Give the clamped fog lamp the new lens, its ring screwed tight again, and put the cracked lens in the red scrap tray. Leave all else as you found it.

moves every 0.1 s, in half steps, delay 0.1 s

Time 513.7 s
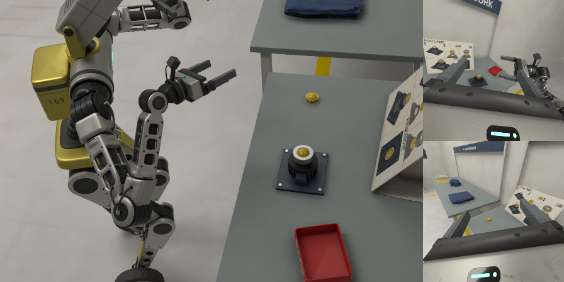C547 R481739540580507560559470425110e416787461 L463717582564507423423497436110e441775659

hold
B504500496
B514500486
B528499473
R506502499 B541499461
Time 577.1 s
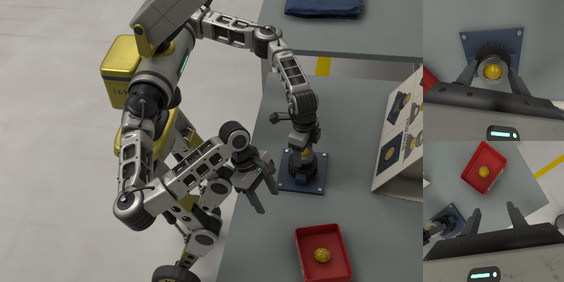C547 R505786459532592477442500419057e427760442 L534812517500600500543500590067e515758587

L500500500500402500500
L500500500500402500500
L500500500500400500500
L500500500500400500500
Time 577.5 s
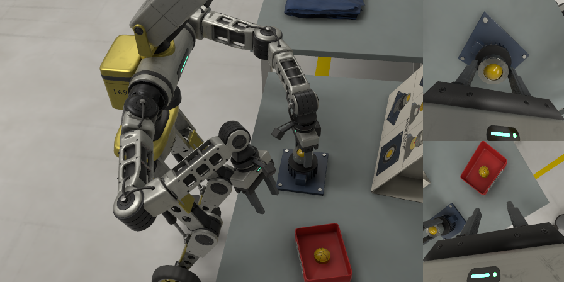C547 R505786459532592477442500419057e427760442 L534812517500600500471500596067e515759587

L500500500500402500500
L500500500500402500500
L500500500500400500500
L500500500500400500500
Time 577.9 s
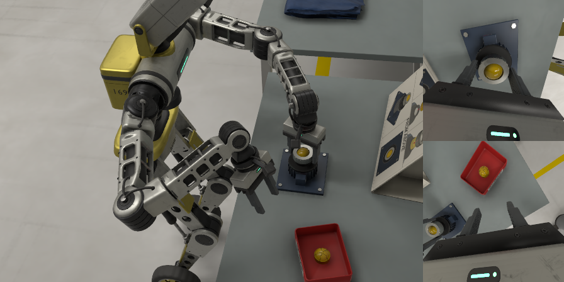C547 R505786459532592477442500419057e427760442 L534812517500600500414500551067e515759587

L500500500500402500500
L500500500500408500500
L500500500500442500500
hold
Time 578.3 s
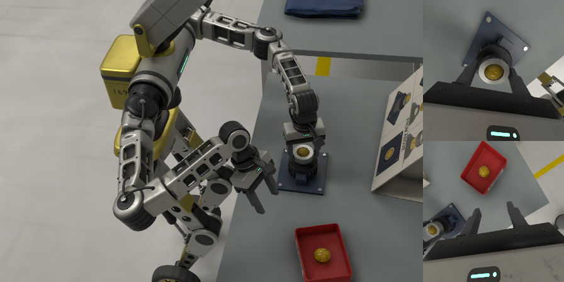C547 R505786459532592477442500419057e427760442 L534812517499600500402499481067e515759587

hold
L500500500501500498481
hold
hold
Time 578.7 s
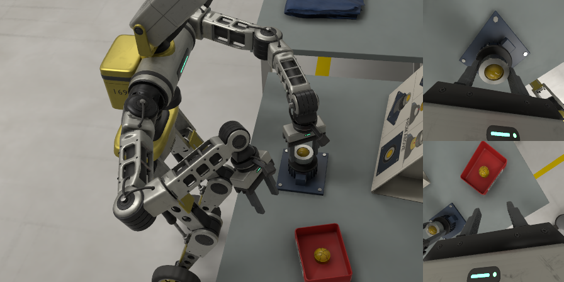C547 R505786459532592477442500419057e427760442 L534812517500600500404500472058e515759587

hold
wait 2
L503500499498526499500
L503500499498552499500
L503500499500562500500
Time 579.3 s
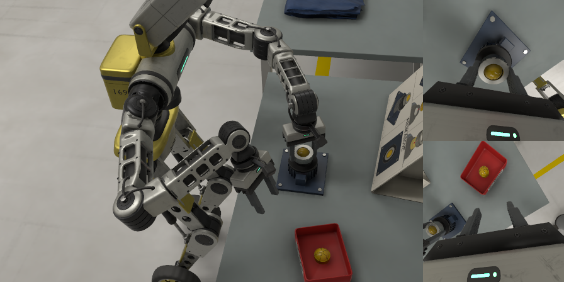C547 R505786459532592477442500419057e427760442 L534812517500600500401500484058e515759587

L500500500500564500500
L500500500500566500500
L500500500500564500500
L500500500500564500500
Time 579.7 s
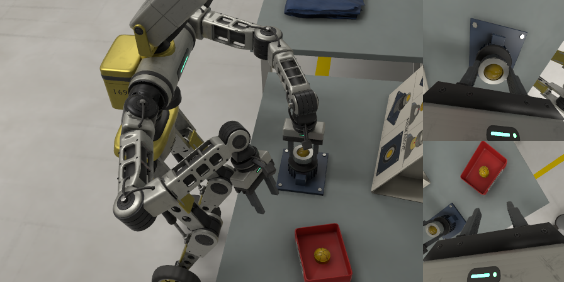C547 R505786459532592477442500419057e427760442 L534812517500600500405500531058e515759587

L500500500500564500500
L500500500500562500500
L500500500500562500500
L500500500500564500500
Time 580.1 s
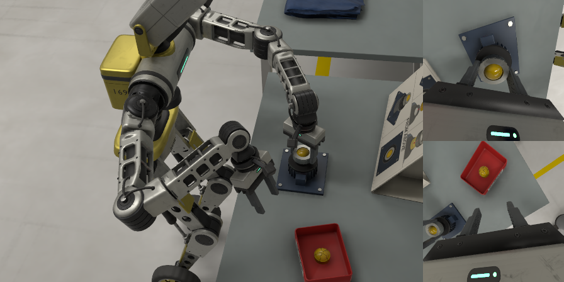C547 R505786459532592477442500419057e427760442 L534812517500600500429500571058e515758587

L500500500500564500500e499506497
L500500500500562500500
L500500500500562500500
L500500500500564500500
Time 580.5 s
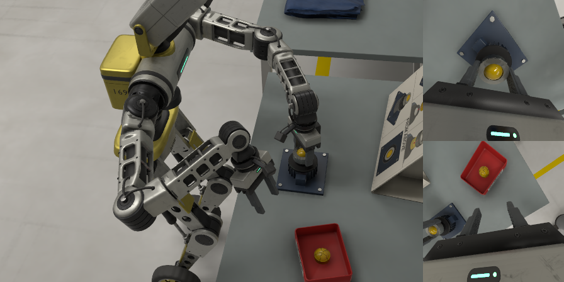C547 R505786459532592477442500419057e427760442 L534812517500600500475500597058e515759587

L500500500500564500500
L500500500500562500500
L499500502500562500500
L499500502500564500500
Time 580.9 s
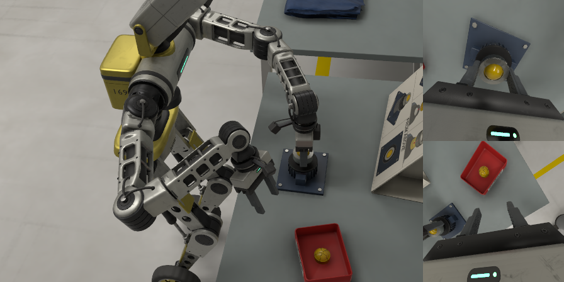C547 R505786459532592477442500419057e427760442 L534812517500600500522500597058e515758587

L499500502500560500500
L499500502500536500500
L499500502500512500500
hold
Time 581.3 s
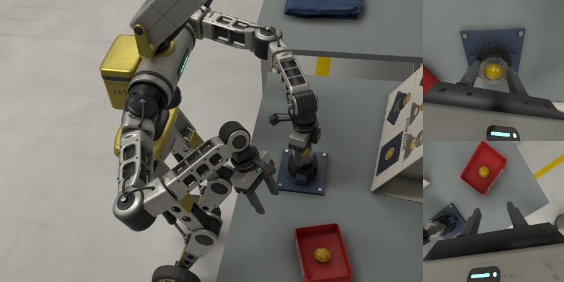C547 R505786459532592477442500419057e427760442 L534812517500600500549500587058e515758587

hold
L499500502500512500500
L499500502500520500500
L499500502500514500500
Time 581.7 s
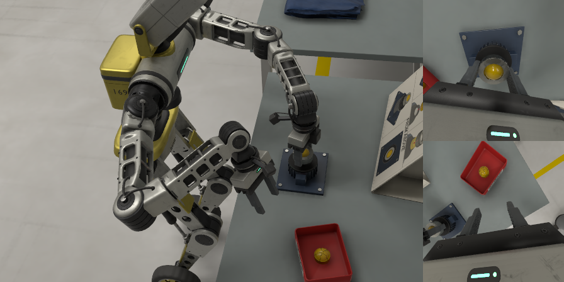C547 R505786459532592477442500419057e427760442 L534812517500600500554500584058e515758587

hold
hold
L499500502500512500500
L499500502500522500500
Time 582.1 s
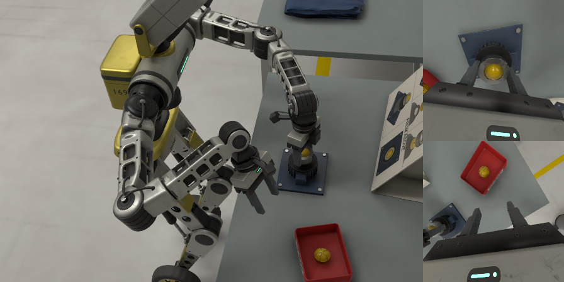C547 R505786459532592477442500419057e427760442 L534812517500600500561500580058e515758587

L501500503500516500500
hold
hold
L501500503500510500500
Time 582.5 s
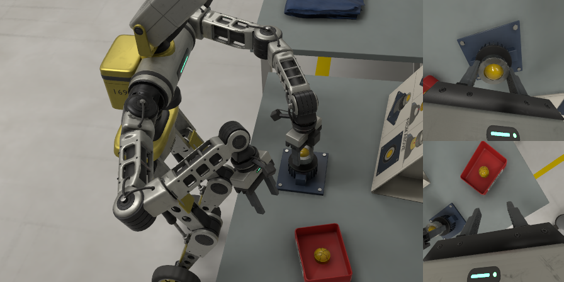C547 R505786459532592477442500419057e427760442 L534812517500600500566500575058e515758587

L501500503500520500500
L501500503500514500500
hold
L501500503500500500500
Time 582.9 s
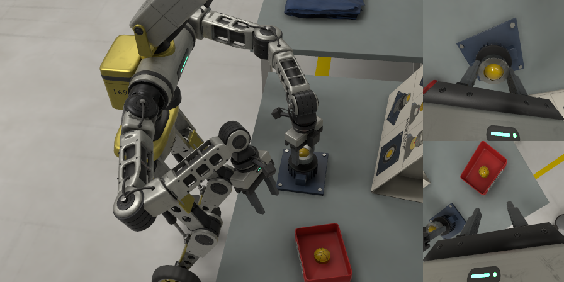C547 R505786459532592477442500419057e427760442 L534812517500600500573500568058e515758587

hold
L500500500
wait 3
L500500500500500500510
L500500500500500500509
hold
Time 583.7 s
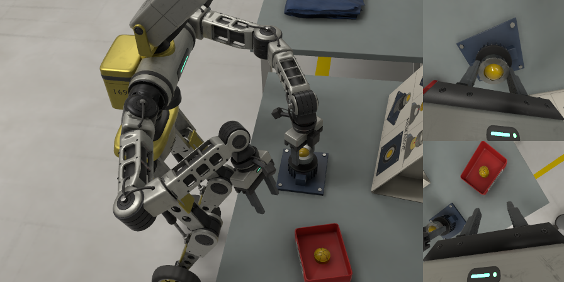C547 R505786459532592477442500419057e427760442 L534812517500600500573500568058e515758587

hold
L500500500500498500500
L499500502500466500500
L501500503500426500500
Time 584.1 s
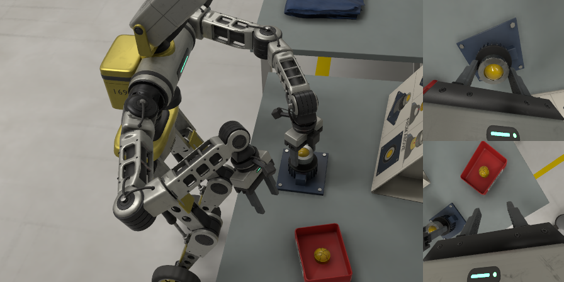C547 R505786459532592477442500419057e427760442 L534812517500600500571500570067e515758587

L502500501500406500500
L500500500500402500500
L498500499500402500500
L500500500500402500500
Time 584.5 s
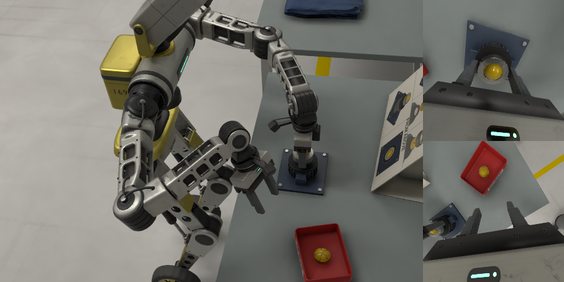C547 R505786459532592477442500419057e427760442 L534812517500600500501500600067e515758587

L500500500500400500500
L500500500500400500500
L500500500500402500500
L500500500500402500500
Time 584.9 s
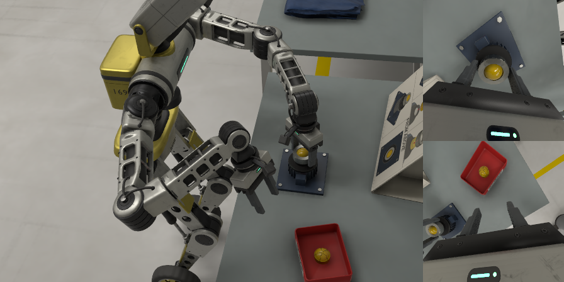C547 R505786459532592477442500419057e427760442 L534812517500600500440500580067e515758586

L500500500498400499500
L500500500498400499500
L500500500500402500500
L500500500500402500500
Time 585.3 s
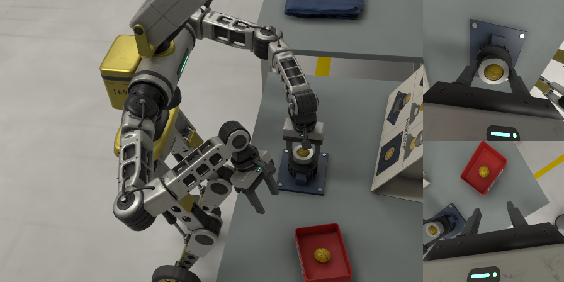C547 R505786459532592477442500419057e427760442 L534812517500600500400500510067e515758587

L500500500500400500500
L502500501500402500500
L500500500500434500500
L500500500500474500500
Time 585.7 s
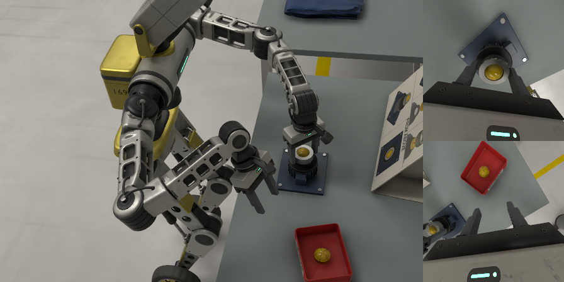C547 R505786459532592477442500419057e427760442 L535812517500600500415500447067e515759587

hold
L500500500500500500481
hold
hold
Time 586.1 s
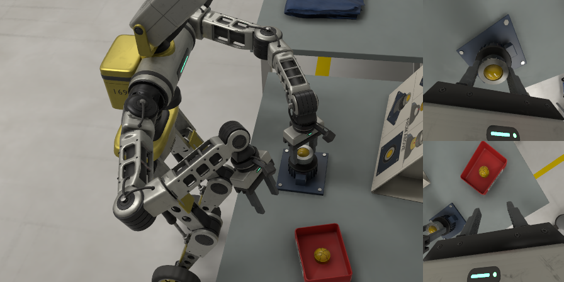C547 R505786459532592477442500419057e427760442 L534812517500600500416500446058e515759587

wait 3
L502500501500528500500
L502500501500554500500
L502500501500564500500
L502500501500564500500
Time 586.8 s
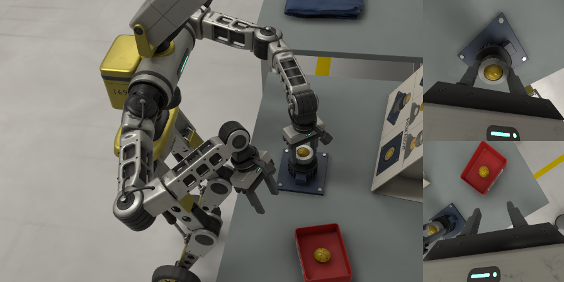C547 R505786459532592477442500419057e427760442 L534812517500600500405500468058e515758587

L502500501500564500500
L502500501500566500500
L502500501500566500500
L502500501500566500500
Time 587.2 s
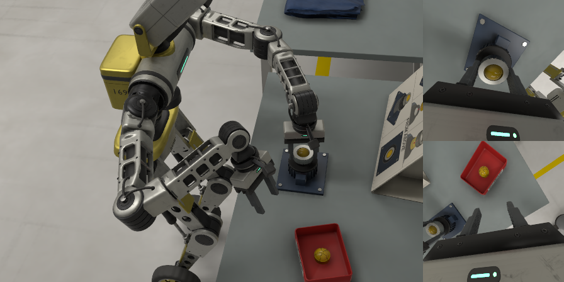C547 R505786459532592477442500419057e427760442 L534812517500600500401500510058e515758587

L502500501500564500500
L502500501500564500500
L502500501500566500500
L502500501500566500500
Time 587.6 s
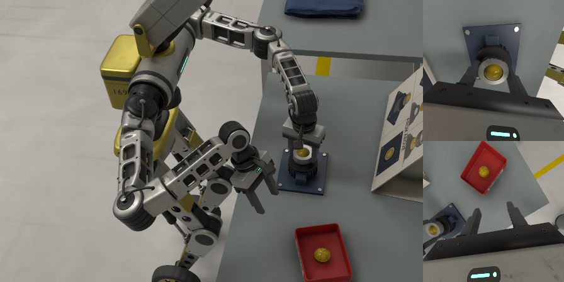C547 R505786459532592477442500419057e427760442 L534812517500600500420500560058e515758587

L502500501500564500500
L502500501500564500500
L502500501500566500500
L502500501500566500500
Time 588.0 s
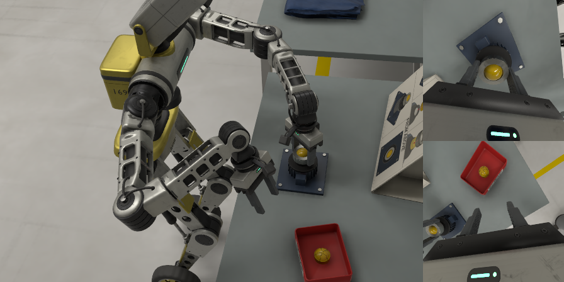C547 R505786459532592477442500419057e427760442 L534812517500600500456500590058e515758587

L502500501500566500500
L502500501500568500500
L499500502500568500500
L497500501500566500500
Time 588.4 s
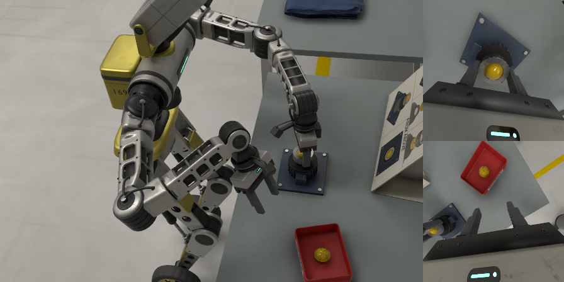C547 R505786459532592477442500419057e427760442 L535812517500600500496500600058e515757587

L500500500500480500500
hold
hold
hold
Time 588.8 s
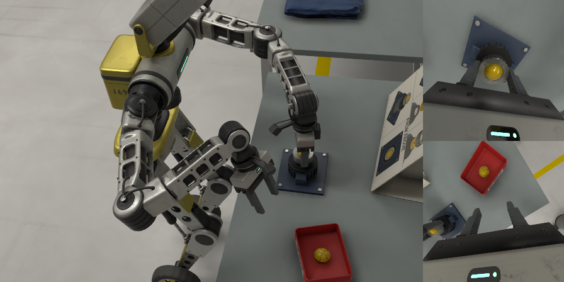C547 R505786459532592477442500419057e427760442 L534812517500600500500500600058e515757587

hold
L502500501500512500500
L502500501500526500500
L502500501500532500500
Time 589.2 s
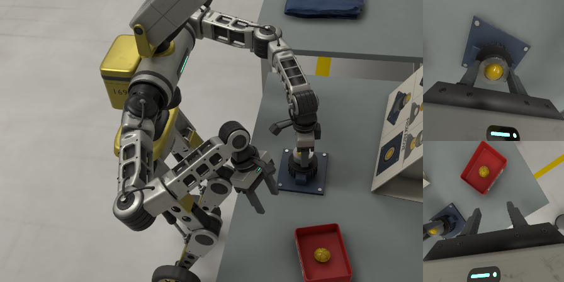C547 R505786459532592477442500419057e427760442 L535812517500600500509500600058e515757587

L502500501500532500500
L500500500500520500500
L502500501500508500500
hold
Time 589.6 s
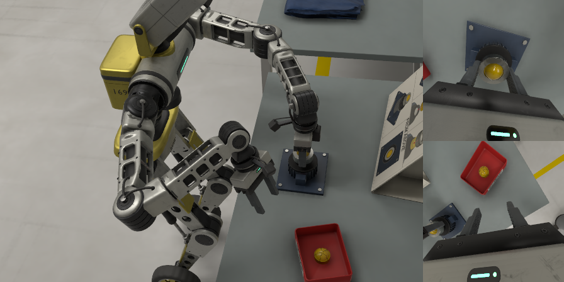C547 R505786459532592477442500419057e427760442 L535812517500600500523500597057e515757587

hold
L502500501500514500500
L502500501500524500500
L499500502500518500500
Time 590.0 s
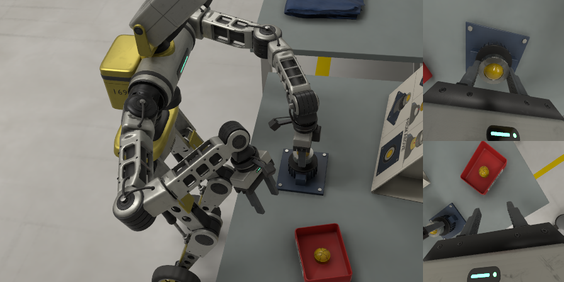C547 R505786459532592477442500419057e427760442 L535812517500600500528500596058e515757587

L499500502
hold
hold
L498500503500506500522
hold
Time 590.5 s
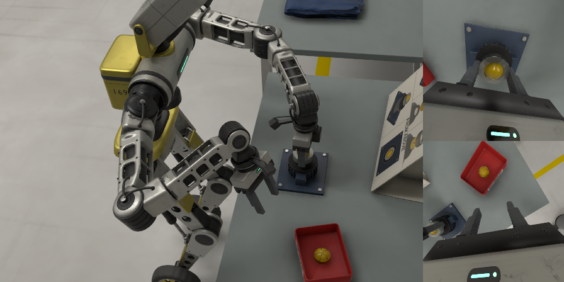C547 R505786459532592477442500419057e427760442 L535812517500600500531500595057e515757586

hold
hold
L498488499
L498464499
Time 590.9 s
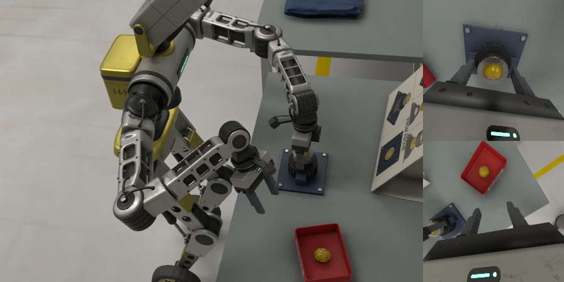C547 R505786459532592477442500419057e427760442 L535812517500600500533500594079e515757587

L498444503
L492434512498498499500
L485440526493492496500
L475456546487486491500
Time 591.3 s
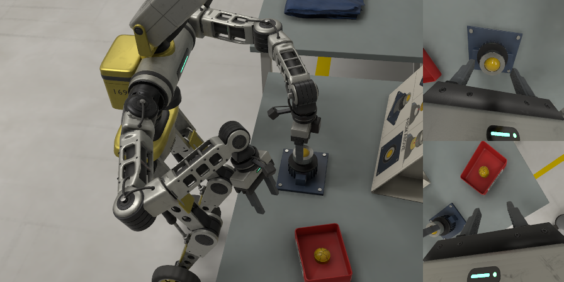C547 R505786459532592477442500419057e427760442 L533800519501600498532501595079e517750592

L466470559482482488500
L461474568479478489500
L459474571479476489500
L458474573479478489500
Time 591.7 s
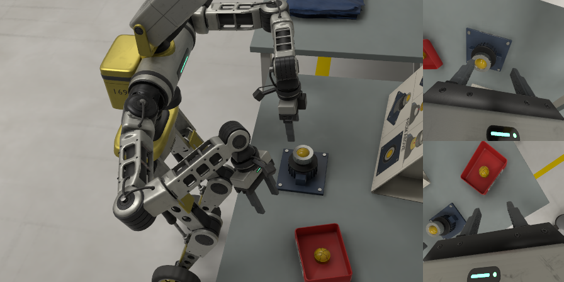C547 R505786459532592478442500418057e427760442 L527794530510599487521511597079e523749609

L459476571480480490500
L464480560484482492500
L472484546487484494500
L482490531492490495500
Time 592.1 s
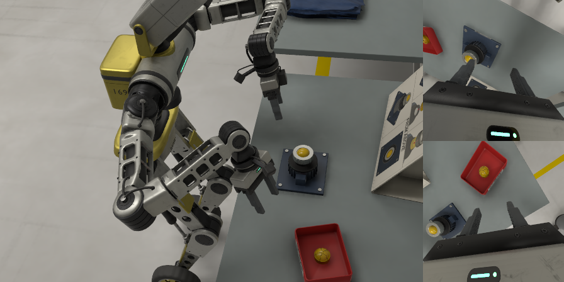C547 R505786459532592478442500418057e427760442 L519788545521595475508524597079e524747628

L490494520495494497500
hold
hold
hold
